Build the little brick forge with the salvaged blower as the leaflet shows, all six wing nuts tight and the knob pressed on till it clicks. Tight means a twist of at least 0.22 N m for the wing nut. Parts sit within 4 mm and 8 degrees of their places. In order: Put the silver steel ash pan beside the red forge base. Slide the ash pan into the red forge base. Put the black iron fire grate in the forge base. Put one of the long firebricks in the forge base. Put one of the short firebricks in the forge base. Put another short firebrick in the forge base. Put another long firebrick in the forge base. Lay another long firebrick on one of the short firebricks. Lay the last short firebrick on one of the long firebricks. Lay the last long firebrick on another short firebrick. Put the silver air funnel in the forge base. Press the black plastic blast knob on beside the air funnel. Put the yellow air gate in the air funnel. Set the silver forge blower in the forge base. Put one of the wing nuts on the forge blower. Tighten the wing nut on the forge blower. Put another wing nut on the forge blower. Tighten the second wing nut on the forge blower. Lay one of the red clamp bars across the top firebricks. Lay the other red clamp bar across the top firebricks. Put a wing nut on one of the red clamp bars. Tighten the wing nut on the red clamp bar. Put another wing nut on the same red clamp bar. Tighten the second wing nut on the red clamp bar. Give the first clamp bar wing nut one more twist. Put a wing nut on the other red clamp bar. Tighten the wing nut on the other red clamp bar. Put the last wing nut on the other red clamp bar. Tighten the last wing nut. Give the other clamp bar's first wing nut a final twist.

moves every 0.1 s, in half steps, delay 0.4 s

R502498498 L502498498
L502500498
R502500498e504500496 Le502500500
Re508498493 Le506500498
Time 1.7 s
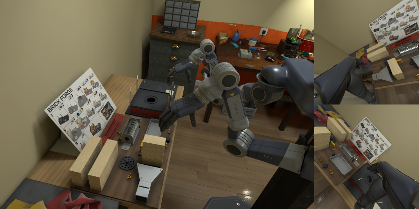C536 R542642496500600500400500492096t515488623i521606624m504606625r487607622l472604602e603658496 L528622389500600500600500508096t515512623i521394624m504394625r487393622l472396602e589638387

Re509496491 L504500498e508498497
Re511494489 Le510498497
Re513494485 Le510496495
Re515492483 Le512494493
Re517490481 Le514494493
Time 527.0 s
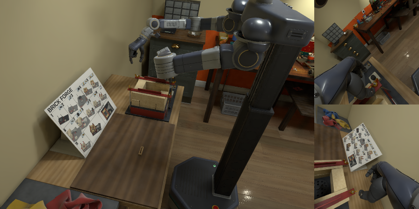C536 R479636544500600495416498446028t516517625i515577626m506543574r490540566l478539560e571588593 L538660541506600504455506411034t515488624i515423625m506457574r490460566l478461559e517591442

Lt501492499
Lt502492499
Lt502491499
L508498499t503492499
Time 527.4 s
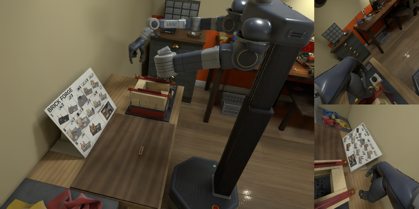C536 R479636544500600495416498446028t516517625i515577626m506543574r490540566l478539560e571588593 L539660544505600504455506411032t512487624i515423625m506457574r490460566l478461559e518591445

L514498501t503492499e501496508
L522498503e501494510
L530498500t504492500e501496508
L532498496t505492500
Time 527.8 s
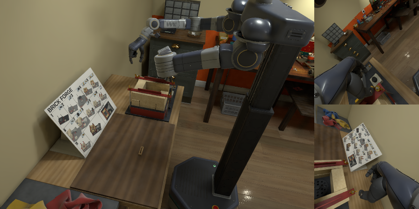C536 R479636544500600495416498446028t516517625i515577626m506543574r490540566l478539560e571588593 L539660544505600504455506411030t512485624i515423625m506457574r490460566l478461559e518591445

L526498496t507492500
Lt509491500
Lt511491500
Lt512491500
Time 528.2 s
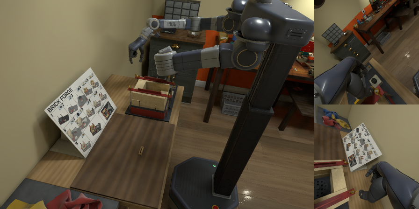C536 R479636544500600495416498446028t516517625i515577626m506543574r490540566l478539560e571588593 L541660544505600504455506411029t511484624i515423625m506457574r490460566l478461559e518590446

Lt513490499
Lt514490499
Lt514490499
Lt515490499
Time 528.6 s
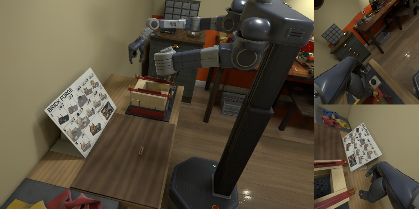C536 R479636544500600495416498446028t516517625i515577626m506543574r490540566l478539560e571588594 L542660544505600505455506411030t509484624i515423625m506457574r490460566l478461559e517590446

hold
Lt515490499
hold
Lt515490499
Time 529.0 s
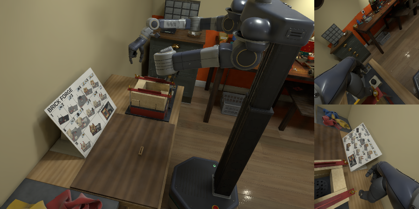C536 R479636544500600495416498446028t516517625i515577626m506543574r490540566l478539560e571588594 L542660544504600505454506411029t511484624i515423625m506457574r490460566l478461559e517590446

Lt515490499
Lt516490499
L510498497
L502496500
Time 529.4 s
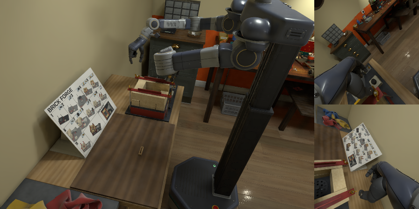C536 R479636544500600495416498446028t516517625i515577626m506543574r490540566l478539560e571588594 L542660544504600505454506411029t513483624i515423625m506457574r490460566l478461559e517590446

L502488500
L502476500t511492498
L504464498t508495498
L506462496t505498499e492474501
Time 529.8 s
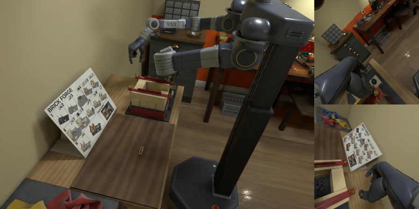C536 R479636544500600495416498446028t516517625i515577626m506543574r490540566l478539560e571588594 L541660545505600505454506411027t516482625i515423625m506457574r490460566l478461559e518590446

L504474496t495505501e494480500
Lt489507501
Lt489507501
hold
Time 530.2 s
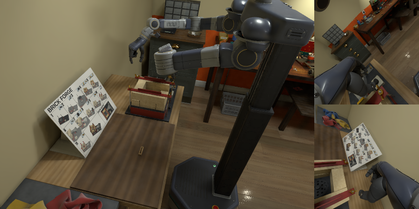C536 R479636544500600495416498446028t516517625i515577626m506543574r490540566l478539560e571588594 L540656545505600505454507411021t526475623i515423625m506457574r490460566l478461559e517589446

R500502496 L501500492500498500500
R491520491502500500500 L493500462498490500500t499501500
R481540483504500500500e475508480 L483500431498480500500
R470556478506500500500e468512472 L478500409500472500500
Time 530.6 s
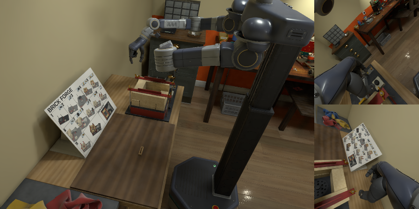C536 R479636544500600495416498446028t516517625i515577626m506543574r490540566l478539560e571588593 L540653545505600504455506411026t518481624i515423625m506457574r490460566l478461559e516586446

R468562478506500502500e466522466 L475500399498468500500
R477558484504500502500e474524470 L475502395498468500500
R489548491 L477502399498470502500
R498526496502500502500 L479502399496468502500e512462409
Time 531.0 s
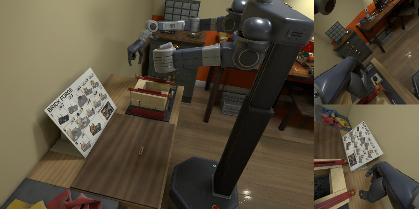C536 R477641543501600497416499446028t516517625i515577626m506543574r490540566l478539560e568589591 L538653538505600504462505408028t515483624i515423625m506456574r490460566l478461559e515584438

L479502399496468500500e520468410
L477502399498468500500
L475502399498468500500
L475502399496468500500
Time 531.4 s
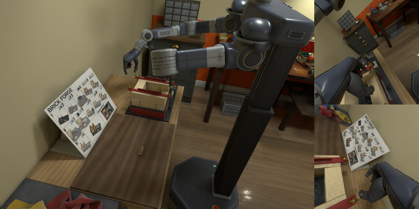C536 R471653540501600500416500446028t516517625i515577626m506543574r490540566l478539560e563594585 L532653515503600504485505401028t515483624i515423625m506456574r490460566l478461559e514576416

L477504399496468500500
L477504399496470500500
L475502399496470500500e567482427
L475502401498468500500e572476431
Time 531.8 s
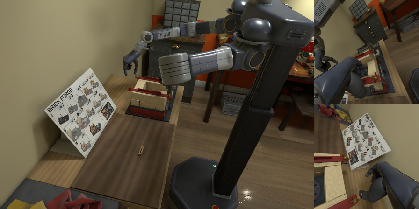C536 R471654540500600500416500446028t516517625i515577626m506543574r490540566l478539560e563594585 L526654493502600504510504401028t515483624i515423625m506456574r490460566l478461559e521572394

L477504401498468502500e572476441
L475504399496468502500e571476451
L476504405496470500500e566480462
L481516425498476500500e548494475
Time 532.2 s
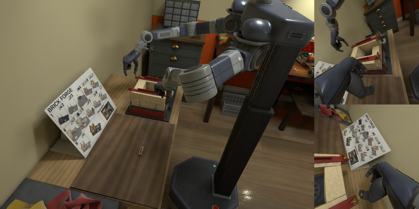C536 R471654539500600500416500446028t516517625i515577626m506543574r490540566l478539560e563594585 L521654471501600502533501406028t515483624i515423625m506456574r490460566l478461559e536571374

L489526449498484500500e529510486
L494518474498492500500
hold
hold
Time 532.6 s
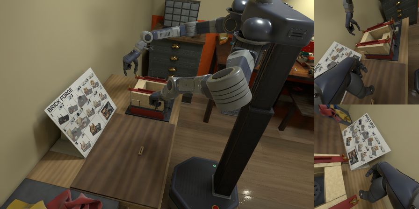C536 R471654539500600500416500446028t516517625i515577626m506543574r490540566l478539560e563594585 L515655449500600500555500417028t515483624i515423625m506456574r490460566l478461559e553566363

hold
hold
hold
L502498504
